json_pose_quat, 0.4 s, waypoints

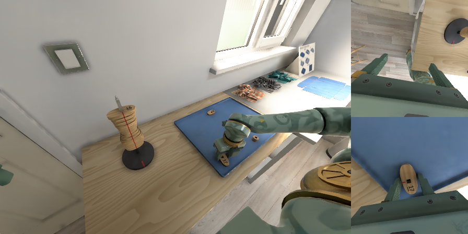R 340 -368 18, 0 -1 -100, -25 -97 1, 45. L 414 256 298, 0 0 -100, 0 -100 0, 110. Base. Head -28 42. Camera 193 -39 519, 66 -35 -67, -47 -88 0
{"right": {"position": [0.340, -0.368, 0.018], "rotation": [0.004, 0.992, -0.125, 0.001], "gripper": 0.045}, "left": {"position": [0.414, 0.256, 0.298], "rotation": [0.000, 1.000, 0.000, 0.000], "gripper": 0.110}, "base": [0.000, 0.000, 0.000], "head": [-0.490, 0.731]}

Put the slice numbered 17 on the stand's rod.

{"right": {"gripper": 0.035}}
